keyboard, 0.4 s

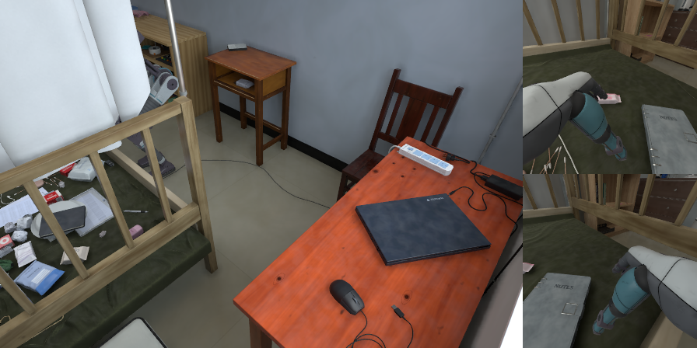R -1572 1179 2113, -10 88 -46, -99 -3 17, 83, tips 21 -14 152, 22 125 154, 8 54 93. L -1501 1137 1698, -23 82 52, 91 0 41, 83, tips 21 14 152, 22 -126 154, 8 -54 93. Base. Camera 1323, 0 64 77, 100 1 0

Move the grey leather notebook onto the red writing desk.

R> d20 f12 s40 i7 q9 l2 L> a23 f33 w66 k8 e12 l2
